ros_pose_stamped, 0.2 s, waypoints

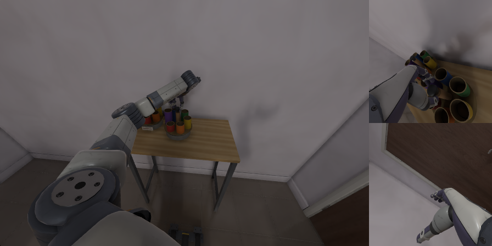R 536 -244 412, 88 46 10, 46 -89 5, 96, tips 15 -12 123, 21 106 124, 4 106 125, -13 107 122, -28 104 102. L 601 531 202, 1 0 -100, 0 -100 0, 36, tips 15 -21 125, 24 -72 125, 7 -72 126, -10 -40 66, -21 -39 59. Head 41 37. Camera 116 57 588, 61 52 -60, 65 -76 0
right_pose: {position: {x: 0.5363, y: -0.2442, z: 0.4119}, orientation: {x: -0.645, y: -0.176, z: -0.725, w: 0.161}}
right_gripper: {position: 0.0960}
right_thumb: {thumb_x: 0.0149, thumb_y: -0.0120, thumb_z: 0.1231}
right_index: {index_x: 0.0211, index_y: 0.1056, index_z: 0.1242}
right_middle: {middle_x: 0.0039, middle_y: 0.1063, middle_z: 0.1253}
right_ring: {ring_x: -0.0126, ring_y: 0.1067, ring_z: 0.1216}
right_little: {little_x: -0.0281, little_y: 0.1044, little_z: 0.1022}
left_pose: {position: {x: 0.6009, y: 0.5309, z: 0.2016}, orientation: {x: -1.000, y: 0.001, z: -0.006, w: 0.001}}
left_gripper: {position: 0.0363}
left_thumb: {thumb_x: 0.0151, thumb_y: -0.0208, thumb_z: 0.1245}
left_index: {index_x: 0.0240, index_y: -0.0721, index_z: 0.1252}
left_middle: {middle_x: 0.0065, middle_y: -0.0721, middle_z: 0.1256}
left_ring: {ring_x: -0.0096, ring_y: -0.0404, ring_z: 0.0658}
left_little: {little_x: -0.0211, little_y: -0.0392, little_z: 0.0594}
head: {pan: 0.708, tilt: 0.645}

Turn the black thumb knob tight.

right_pose: {position: {x: 0.5360, y: -0.2443, z: 0.4121}, orientation: {x: -0.645, y: -0.177, z: -0.726, w: 0.161}}
left_pose: {position: {x: 0.5999, y: 0.5287, z: 0.2006}, orientation: {x: -0.991, y: -0.134, z: -0.002, w: -0.001}}
left_gripper: {position: 0.0362}
left_thumb: {thumb_x: 0.0152, thumb_y: -0.0209, thumb_z: 0.1245}
left_middle: {middle_x: 0.0066, middle_y: -0.0717, middle_z: 0.1257}
left_ring: {ring_x: -0.0097, ring_y: -0.0403, ring_z: 0.0654}
left_little: {little_x: -0.0208, little_y: -0.0392, little_z: 0.0595}
